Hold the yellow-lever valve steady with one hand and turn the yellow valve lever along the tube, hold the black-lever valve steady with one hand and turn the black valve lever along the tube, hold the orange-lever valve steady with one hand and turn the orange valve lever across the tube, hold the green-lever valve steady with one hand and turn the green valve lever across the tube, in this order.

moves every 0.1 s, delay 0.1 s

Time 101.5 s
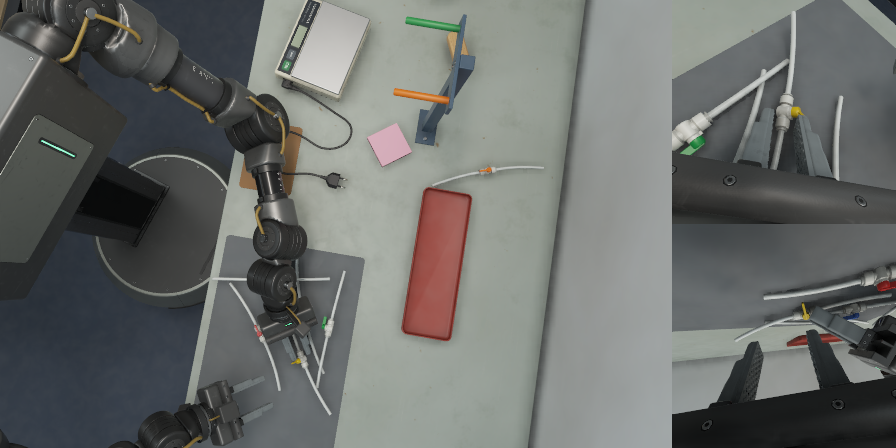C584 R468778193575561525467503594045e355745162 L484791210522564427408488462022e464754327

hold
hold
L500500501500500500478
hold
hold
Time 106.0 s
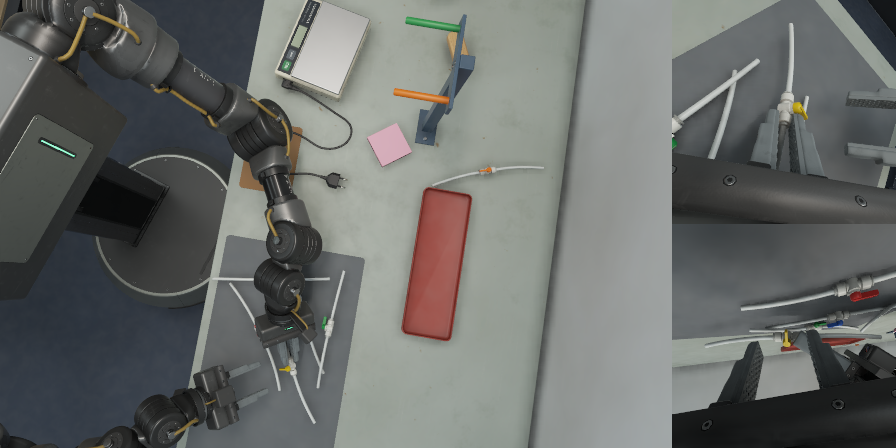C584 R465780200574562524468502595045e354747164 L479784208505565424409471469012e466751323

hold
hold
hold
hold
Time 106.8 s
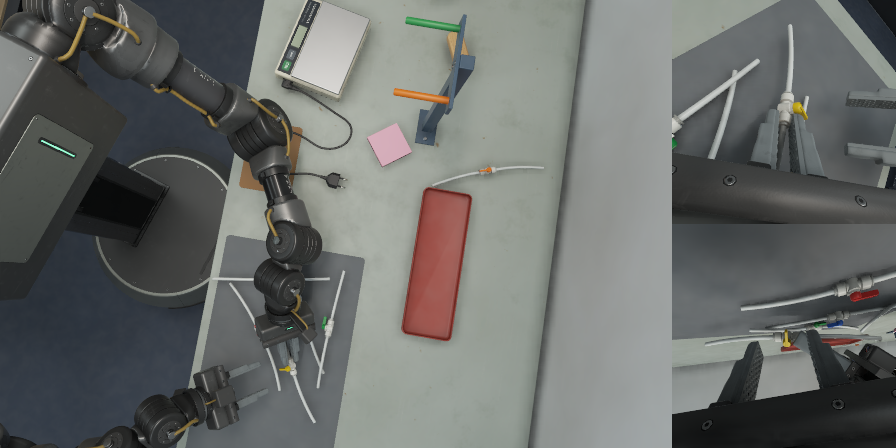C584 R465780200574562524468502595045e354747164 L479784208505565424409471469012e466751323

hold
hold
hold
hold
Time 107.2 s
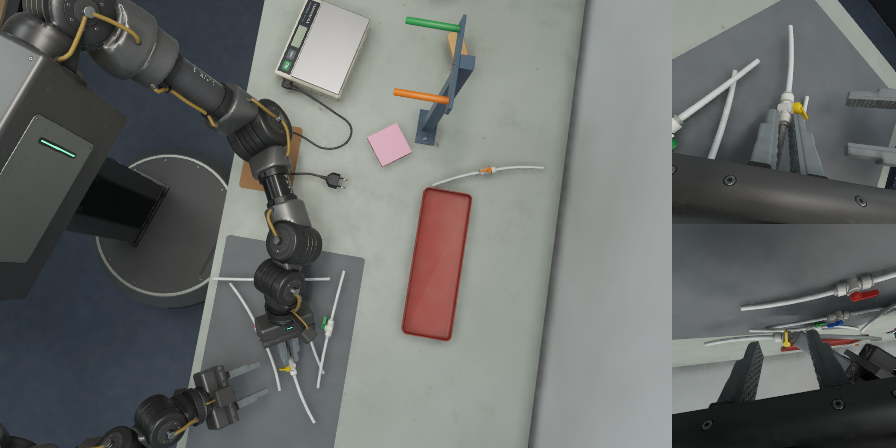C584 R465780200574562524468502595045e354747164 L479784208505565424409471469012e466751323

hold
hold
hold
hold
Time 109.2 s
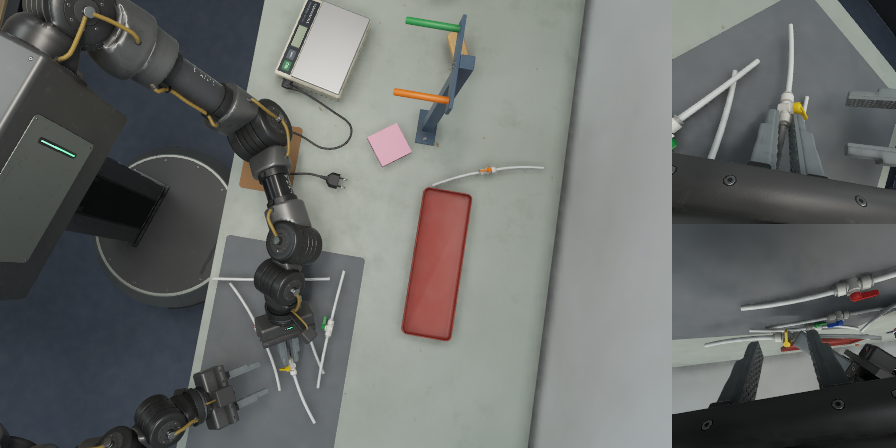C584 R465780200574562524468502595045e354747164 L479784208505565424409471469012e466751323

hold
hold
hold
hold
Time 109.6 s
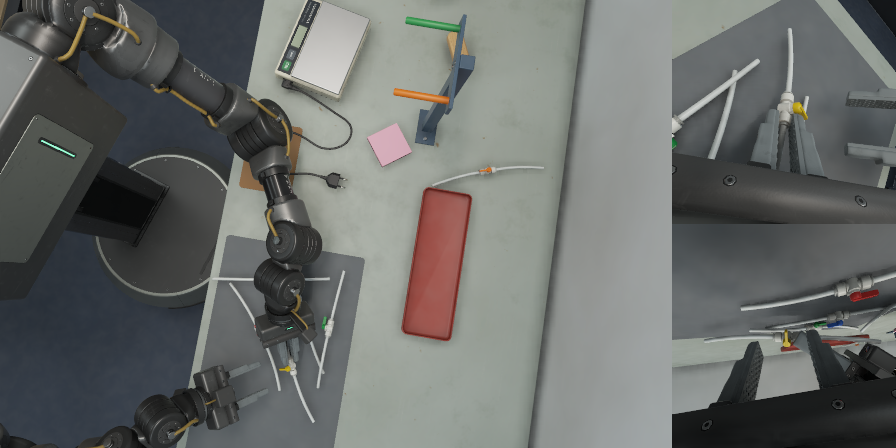C584 R465780200574562524468502595045e354747164 L479784208505565424409471469012e466751323

hold
hold
hold
hold
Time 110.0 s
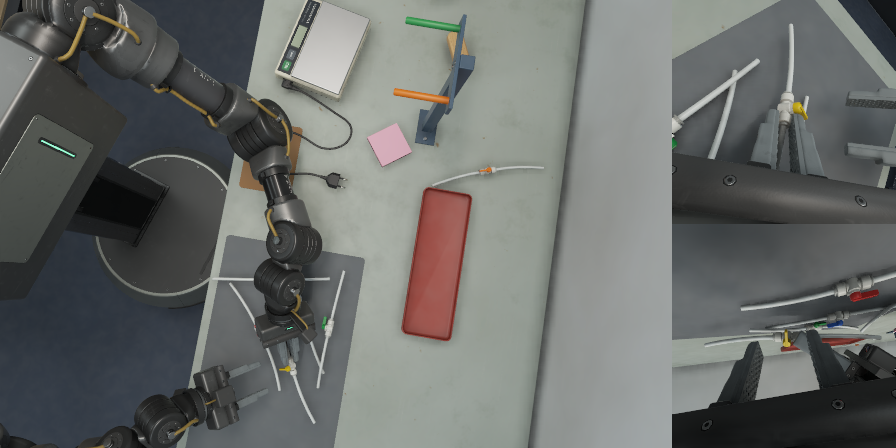C584 R465780200574562524468502595045e354747164 L479784208505565424409471469012e466751323

hold
hold
hold
hold
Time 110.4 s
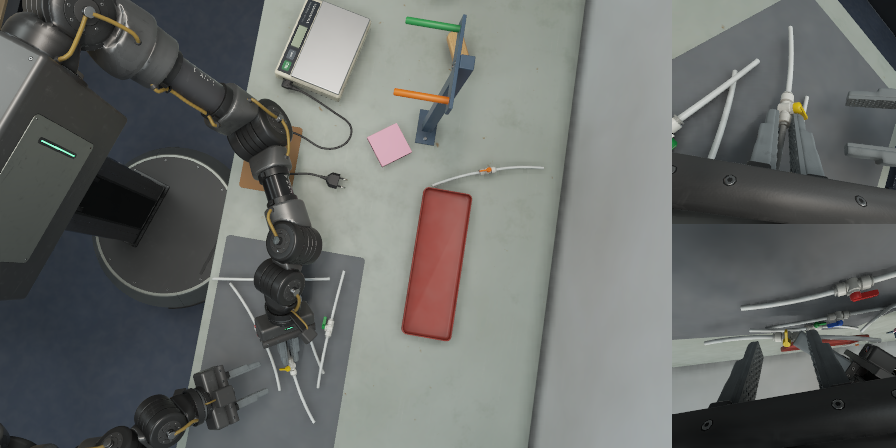C584 R465780200574562524468502595045e354747164 L479784208505565424409471469012e466751323

hold
hold
hold
hold
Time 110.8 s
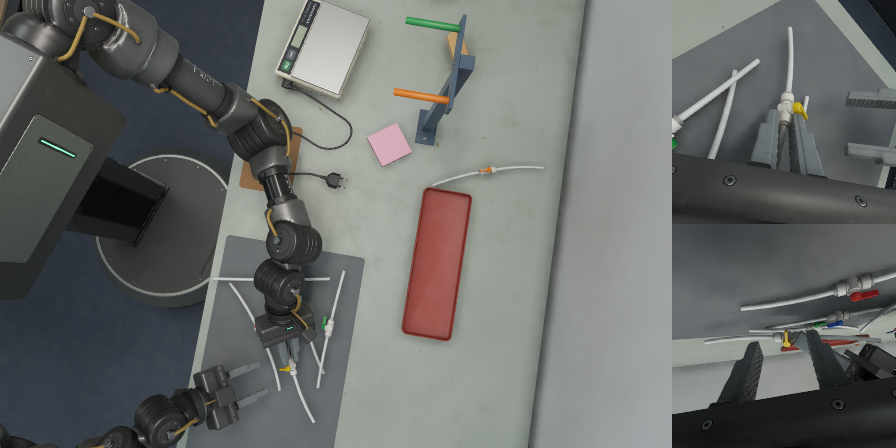C584 R465780200574562524468502595045e354747164 L479784208505565424409471469012e466751323

hold
hold
hold
hold
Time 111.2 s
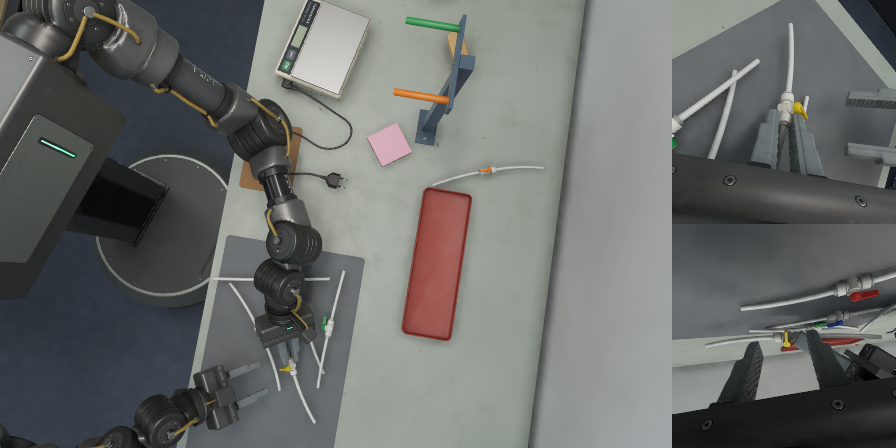C584 R465780200574562524468502595045e354747164 L479784208505565424409471469012e466751323

hold
hold
hold
hold
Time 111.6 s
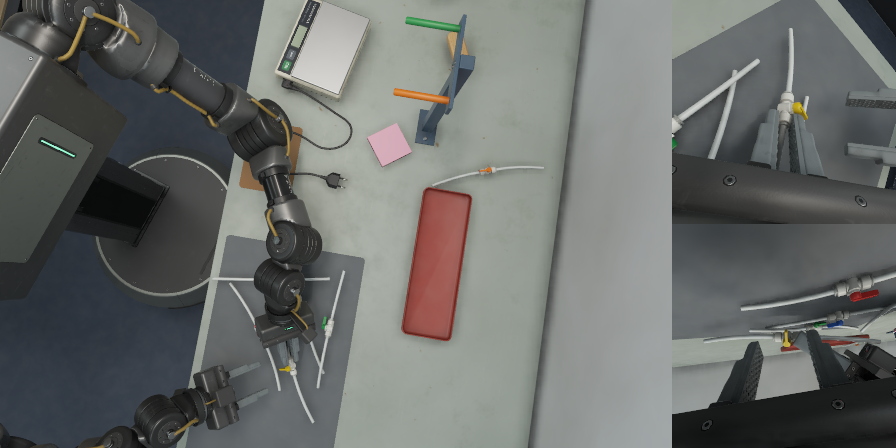C584 R465780200574562524468502595045e354747164 L479784208505565424409471469012e466751323

hold
hold
hold
hold
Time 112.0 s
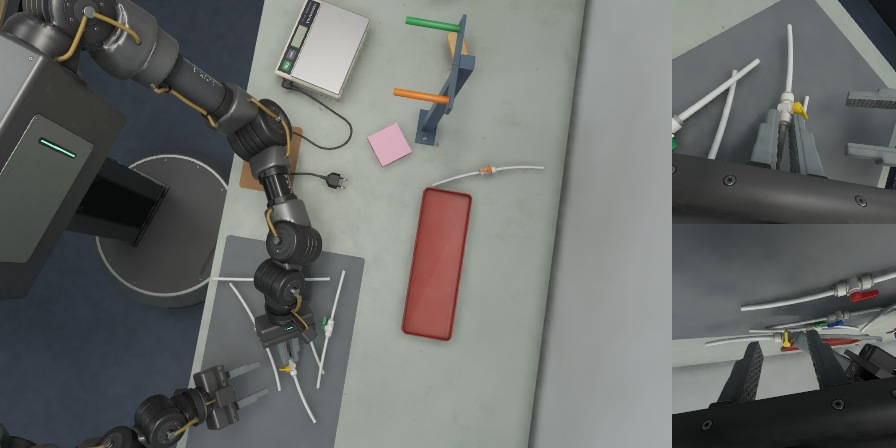C584 R465780200574562524468502595045e354747164 L479784208505565424409471469012e466751323

hold
hold
hold
hold
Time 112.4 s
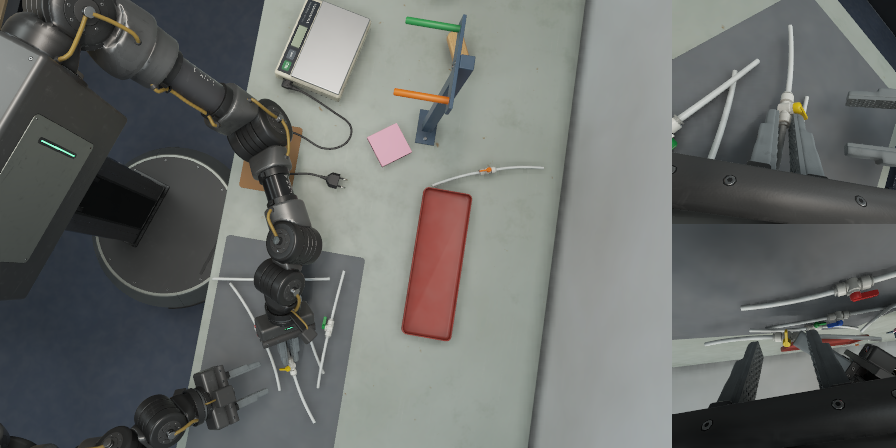C584 R465780200574562524468502595045e354747164 L479784208505565424409471469012e466751323

hold
hold
hold
hold
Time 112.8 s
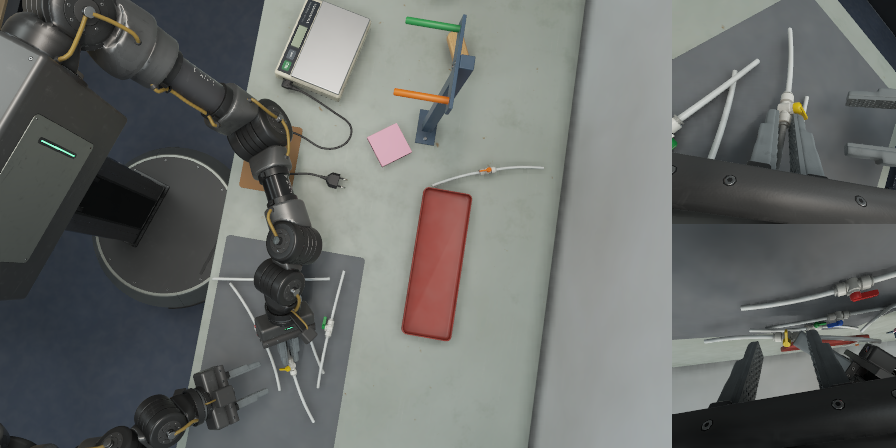C584 R465780200574562524468502595045e354747164 L479784208505565424409471469012e466751323

hold
hold
hold
hold
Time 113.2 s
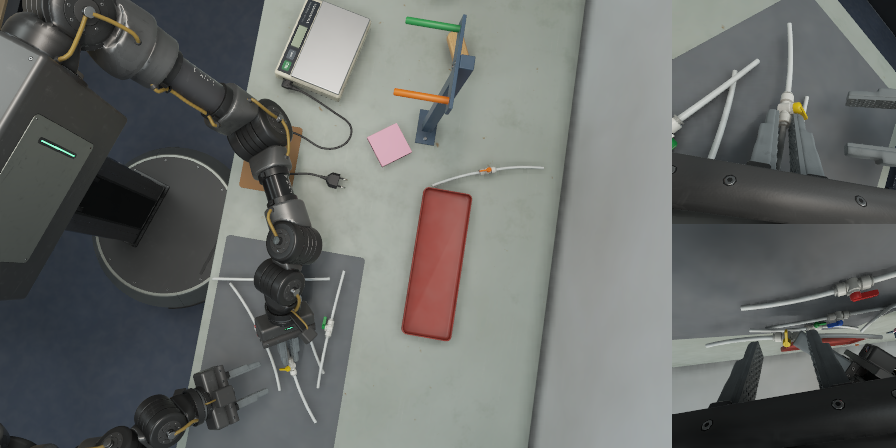C584 R465780200574562524468502595045e354747164 L479784208505565424409471469012e466751323

hold
hold
hold
hold
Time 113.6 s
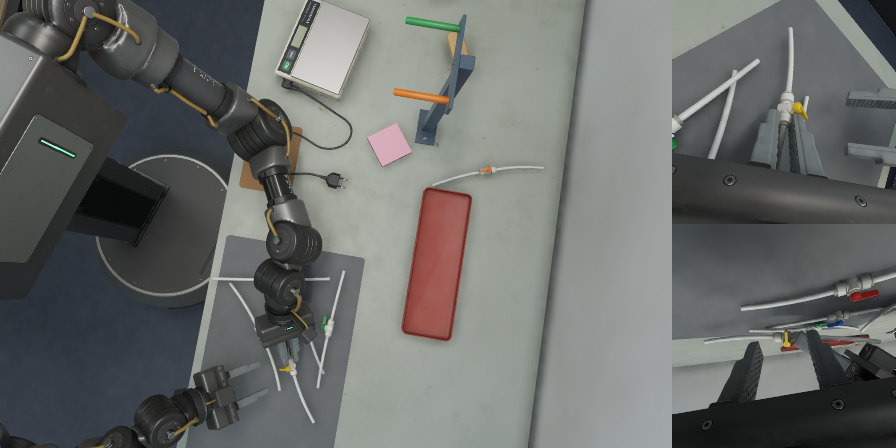C584 R465780200574562524468502595045e354747164 L479784208505565424409471469012e466751323

hold
hold
hold
hold
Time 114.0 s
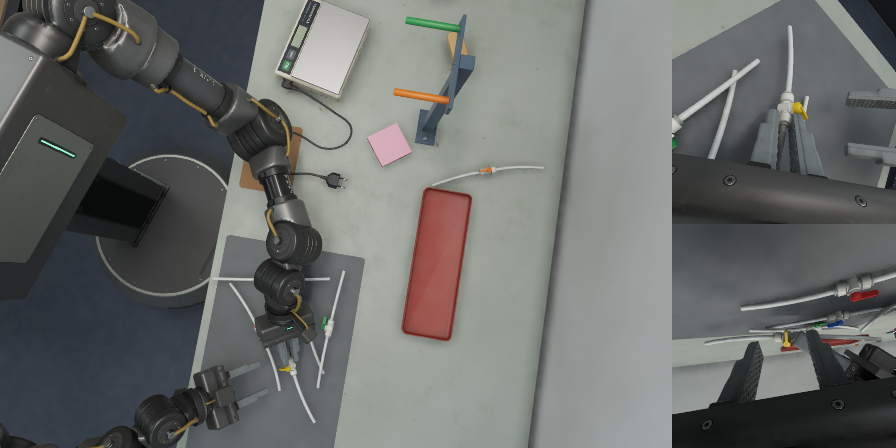C584 R465780200574562524468502595045e354747164 L479784208505565424409471469012e466751323

hold
hold
hold
hold
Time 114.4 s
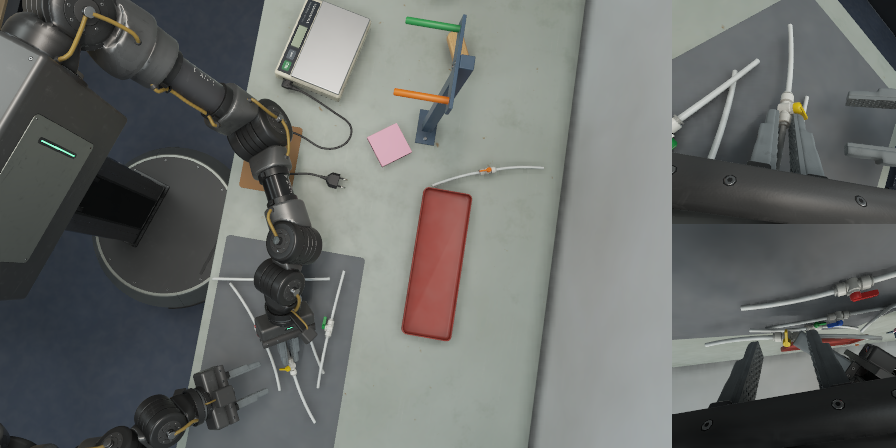C584 R465780200574562524468502595045e354747164 L479784208505565424409471469012e466751323

hold
hold
hold
hold
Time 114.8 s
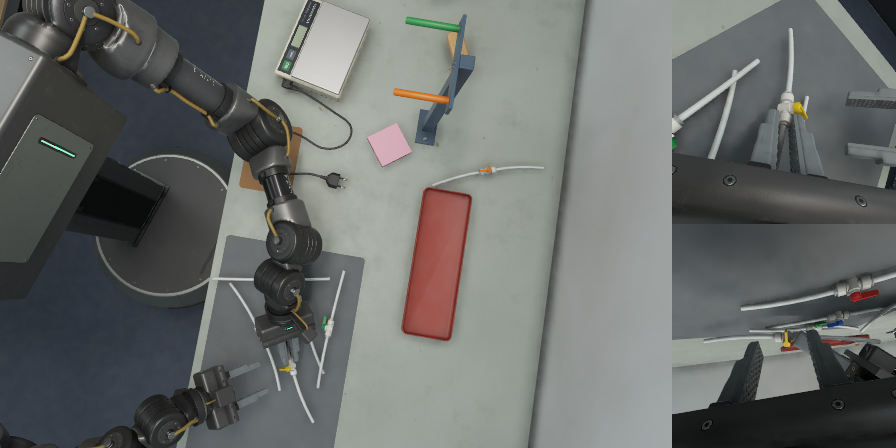C584 R465780200574562524468502595045e354747164 L479784208505565424409471469012e466751323

hold
hold
hold
R502502501504501501465
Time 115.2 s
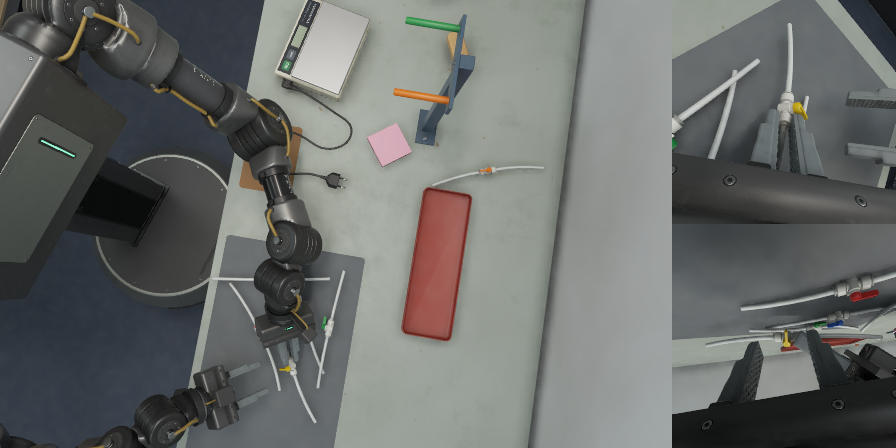C584 R465780200574562524468502595045e354747164 L479784208505565424409471469012e466751323

R506504502507502502500
R510507502509503502500
R513508503509503502500
R514510504509502502500
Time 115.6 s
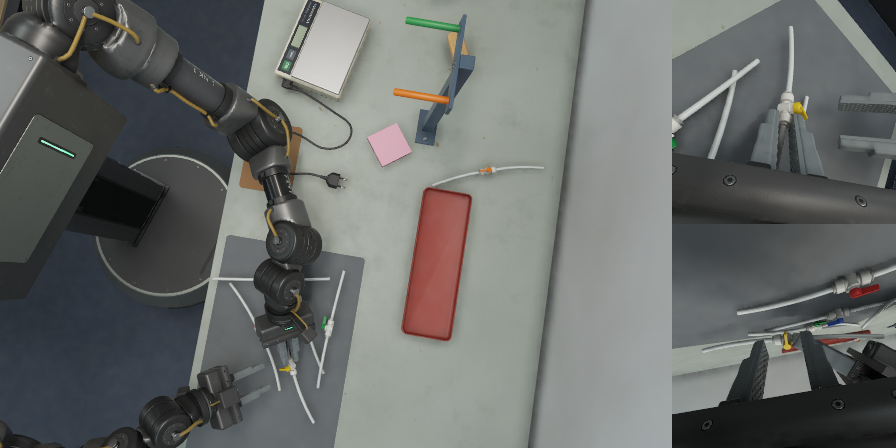C584 R466781201574562526470496595034e356748165 L479784208505565424409471469012e466751323

R513510505509502503500
R510509505
R509506504
R506504502
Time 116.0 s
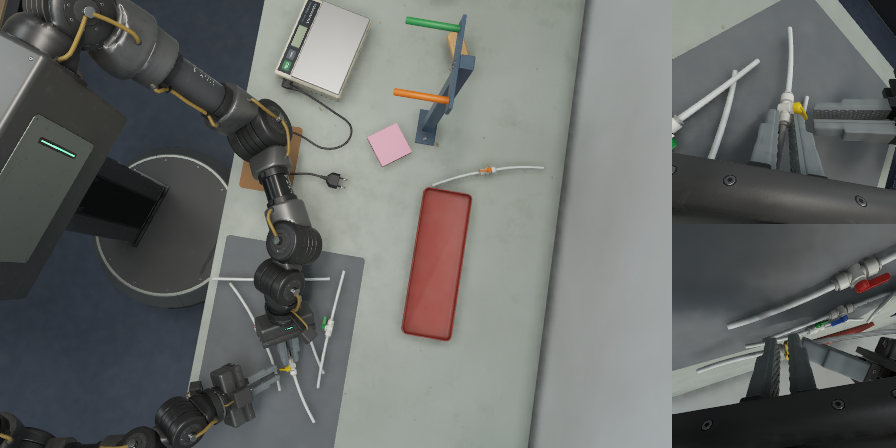C584 R472785202573561532473482595010e361750168 L479784208505565424409471469012e466751322

R504503502
hold
hold
hold
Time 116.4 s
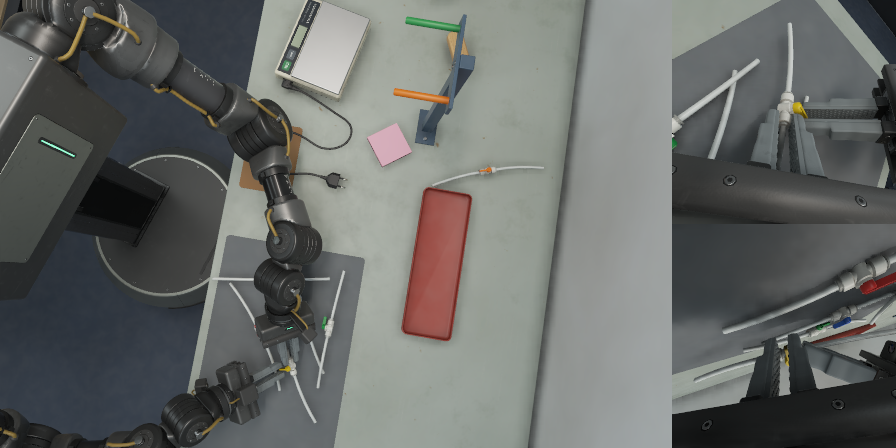C584 R474786203573561532473483595010e363751169 L479784208505565424409471469012e466751322

R500500500500500500490
hold
hold
hold
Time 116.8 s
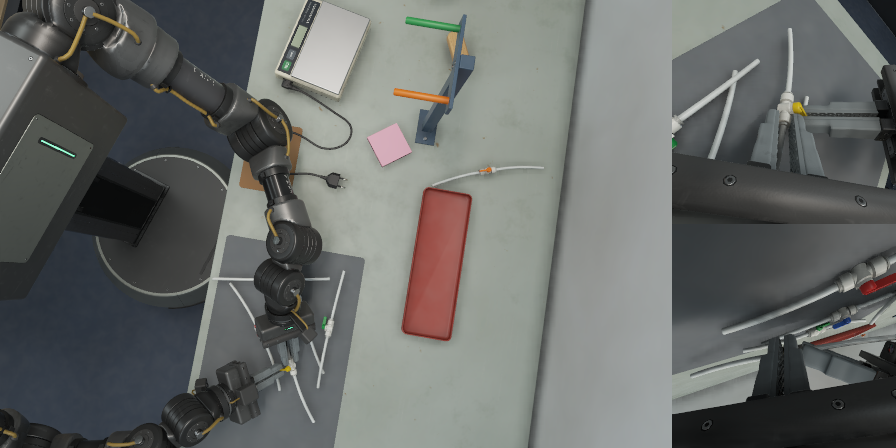C584 R474786203573561532473483595003e363751169 L479784208505565424409471469012e466751322

R500500499499499499500
R500500498496495498500
R500500497493491496500
R501500496490488495500
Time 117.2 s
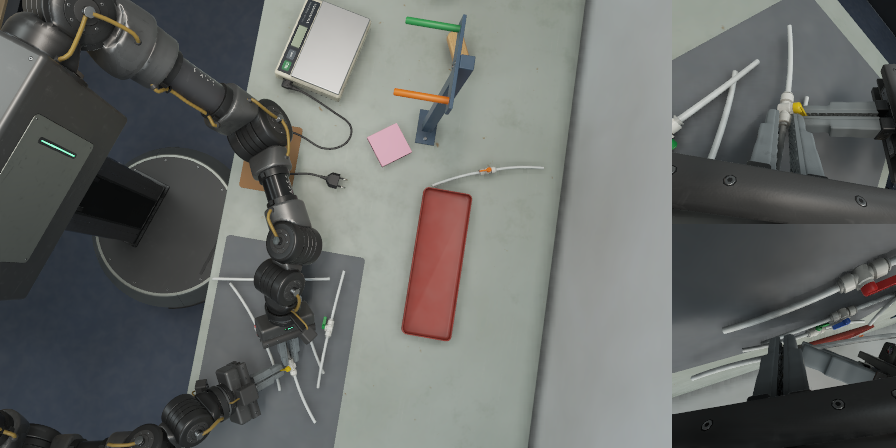C584 R474786203572561533470485594002e363750169 L479784208505565424409471469012e466751322

R502500496489486494500
R502500496488485494500
R502499496487485494500
R502499496487485494500
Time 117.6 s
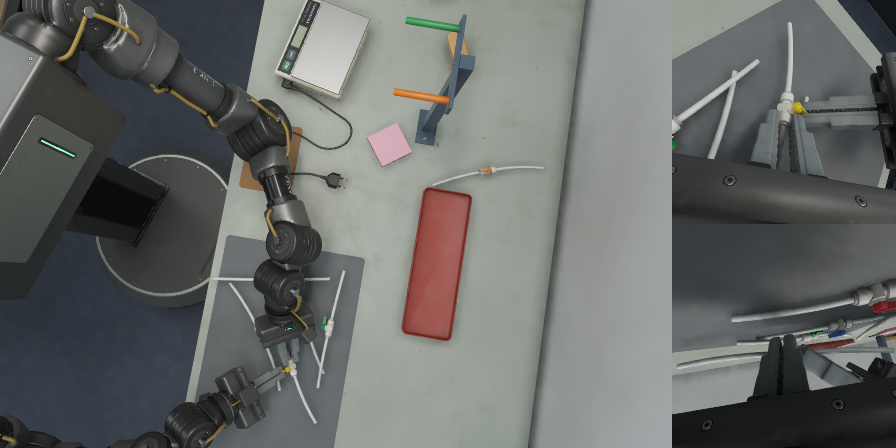C584 R474787202570560538453500588002e364748166 L479784208505565424409471469012e465751322

R502499496488485494500
R503499496488485494500
R503499496488485494500
R503499496488484494500
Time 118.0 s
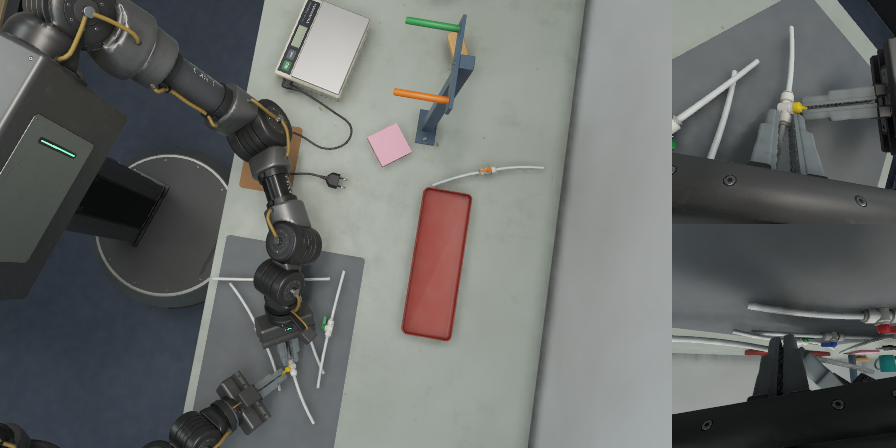C584 R475786200567561542436518575002e367744163 L479784208505565424409471469012e465751322

R503499496488484494500
R503499497488485494500
R503498497487486493500
R503498497487485493500
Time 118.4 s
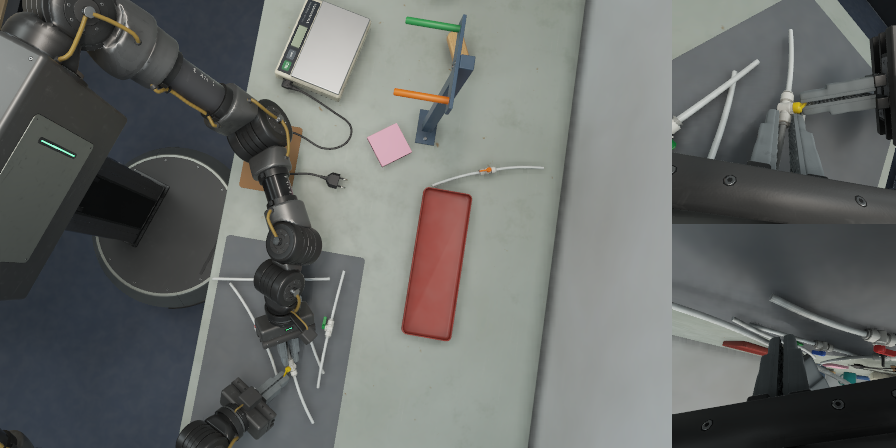C584 R477786199563562546424535555002e372740161 L479784208505565424410471469012e465751322

R503498497488485494500
R504498498488485494500
R504498498488485494500
R504497498488485494500
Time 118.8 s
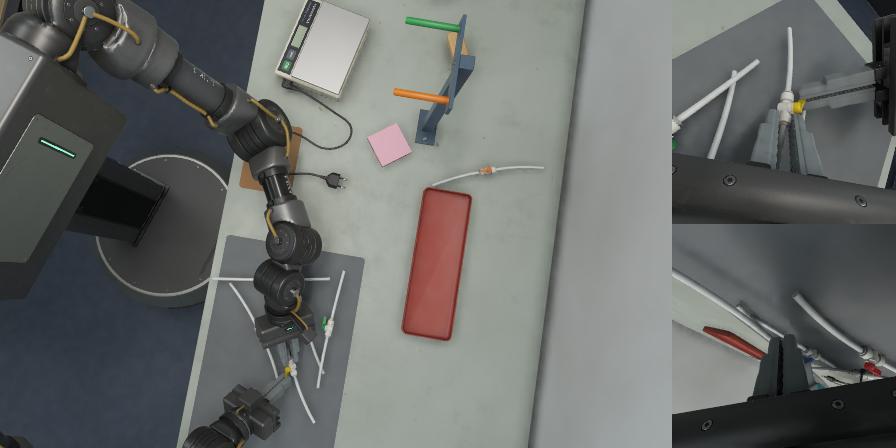C584 R478785199559565549419549532002e376736159 L479784208505565424410471469012e465751322

R504497499488485494500
R504497499487485494500
R504497499487485494500
R504497499488485494500
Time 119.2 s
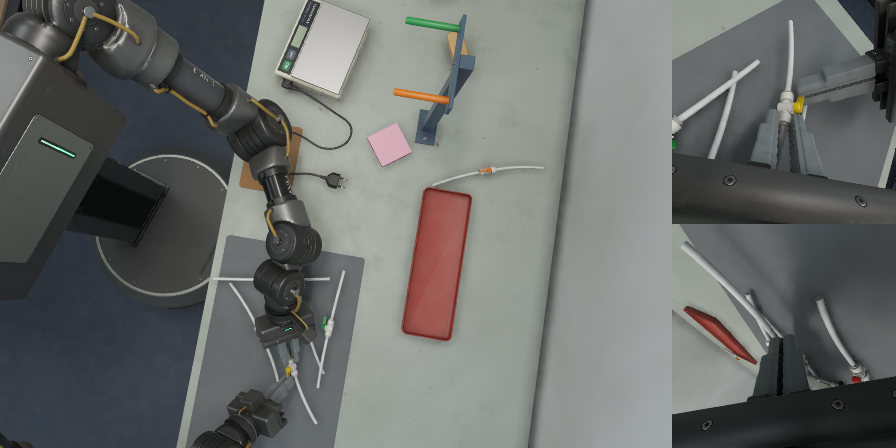C584 R479784198554568550420559506002e381731158 L479784208505565424410471469012e465751322

R503497500489486494500
R502498500490488495500
R502498500493492497500
hold
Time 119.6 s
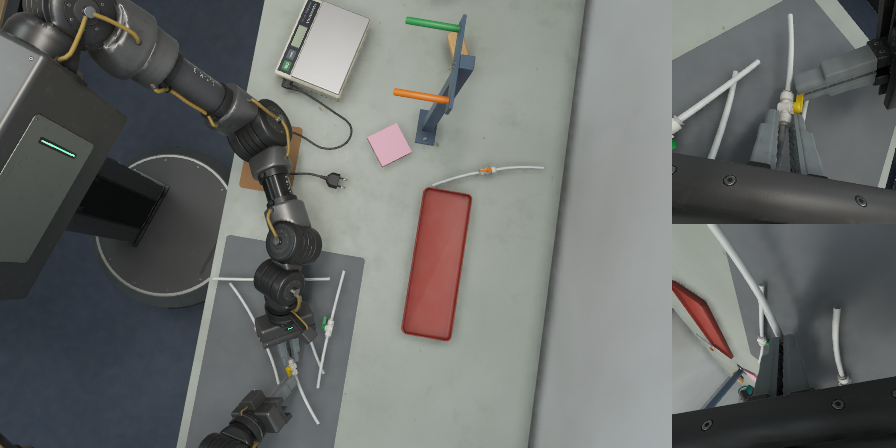C584 R480783198550571549426564482002e385727157 L479784208505565424410471469012e465751322

hold
R500500499
hold
hold
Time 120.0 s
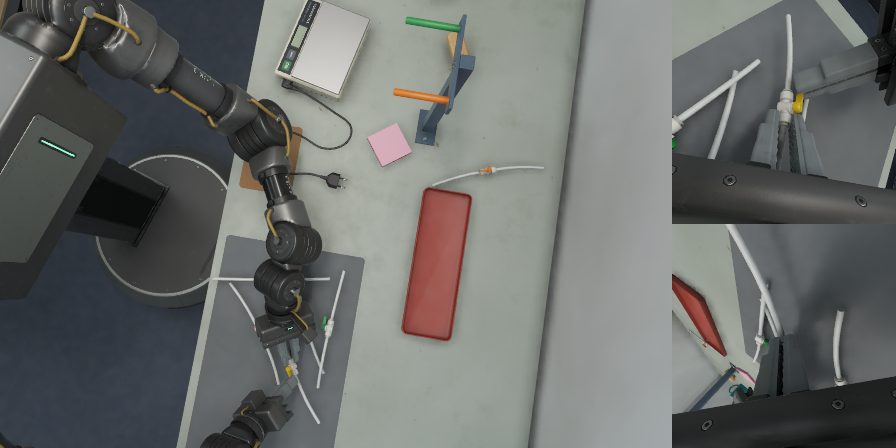C584 R481783198549572549427565478002e386727157 L479784208505565424410471469012e465751322

hold
hold
hold
hold
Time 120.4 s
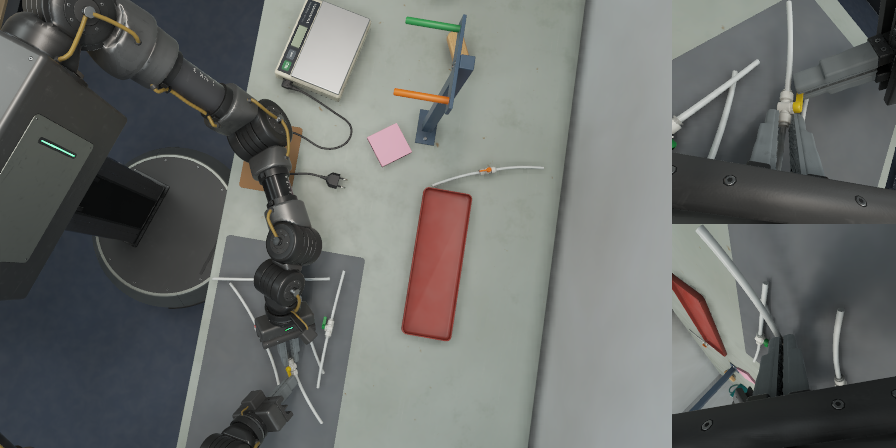C584 R480783198549572549427565478002e386727157 L479784208505565424410471469012e466751322

hold
hold
hold
hold
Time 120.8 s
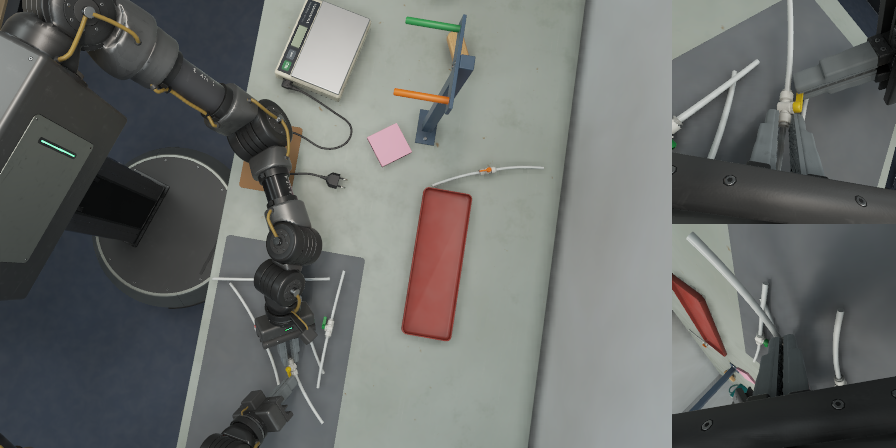C584 R480783198549572549427565478002e386727157 L479784208505565424410471469012e466751322

hold
hold
hold
hold
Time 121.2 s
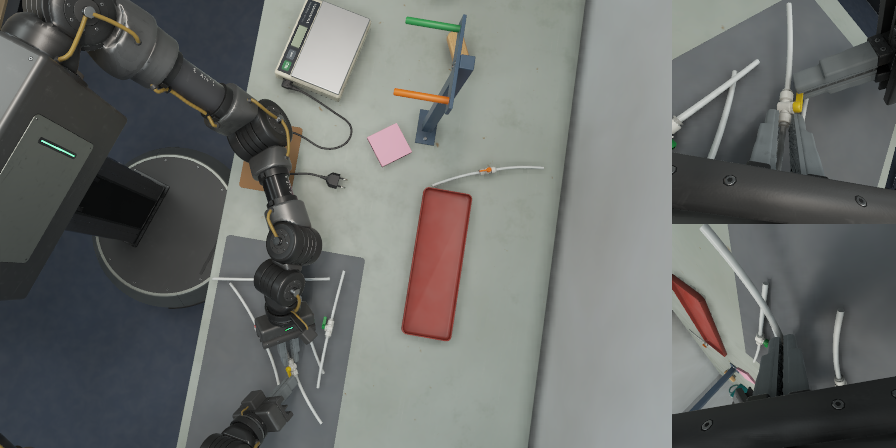C584 R481783198549572549427565478002e386727157 L479784208505565424410471469012e466751322

hold
hold
hold
hold
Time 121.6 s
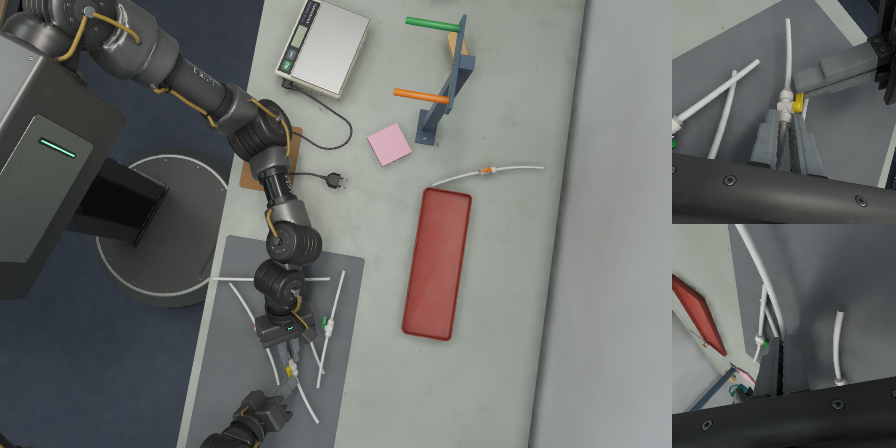C584 R480783198549572549427565478002e386727157 L479784208505565424410471469012e466751322

hold
hold
hold
hold
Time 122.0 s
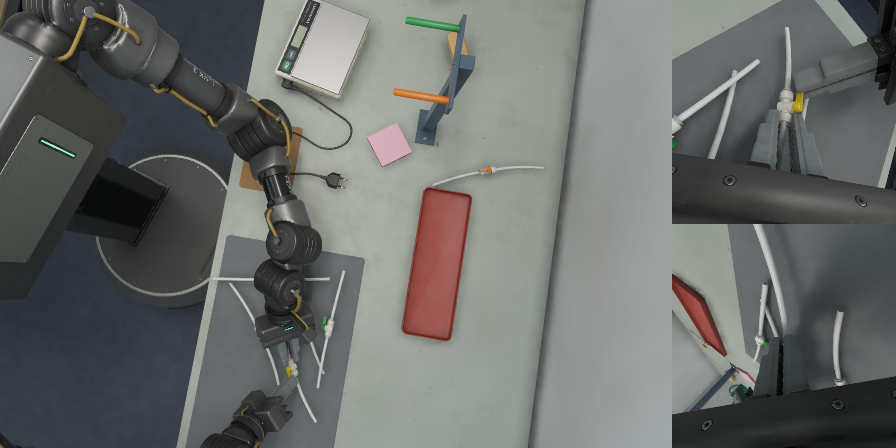C584 R480783198549572549427564478002e386727157 L479784208505565424409471469012e466751322

hold
hold
hold
hold
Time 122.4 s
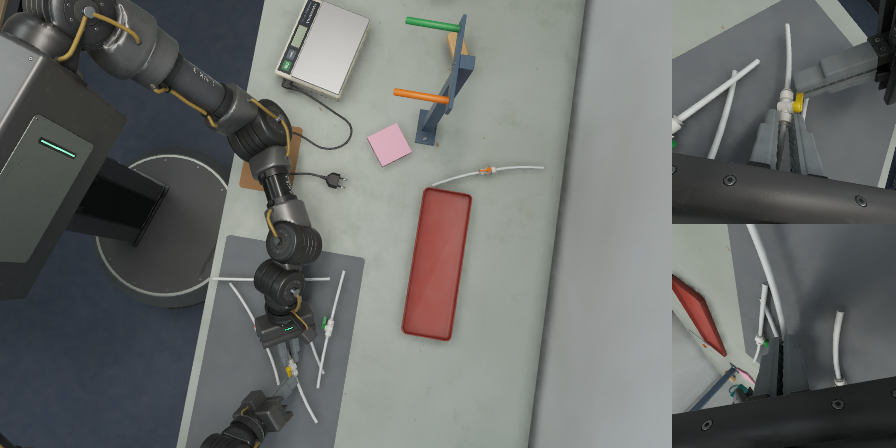C584 R481783198549572549427565478002e386727157 L479784208505565424410471469013e466751322

hold
hold
hold
hold
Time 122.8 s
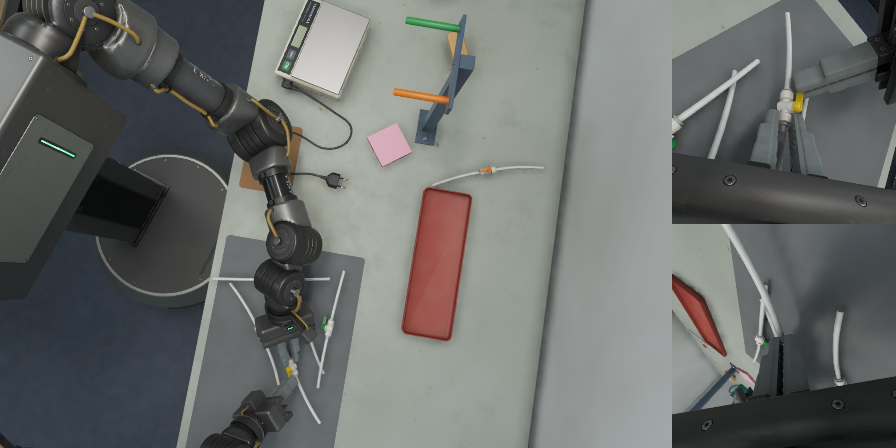C584 R481783198549572549427565478002e386727157 L479784208505565424409471469012e466751322

hold
hold
hold
hold
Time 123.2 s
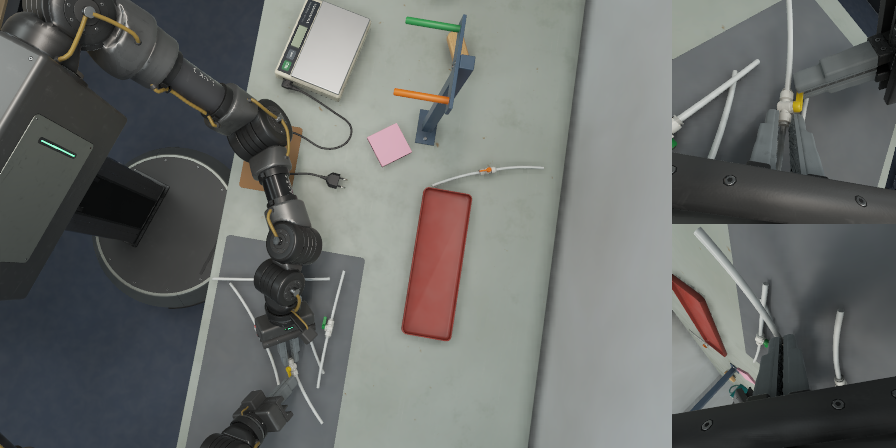C584 R481783198549572549427565478002e386727157 L479784208505565424410471469012e466751322

hold
hold
hold
hold
